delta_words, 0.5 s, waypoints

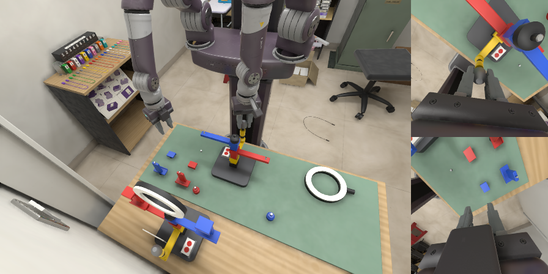R -222 569 514, 0 100 1, -73 1 -69, 33. L 90 577 513, -2 100 -4, -100 -3 -8, 26. Base. Camera 765, -8 78 62, 99 11 0

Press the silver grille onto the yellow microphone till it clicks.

R up 1 away 1 L left 1 down 19 away 3 tipnear 1 close 26 B500500500
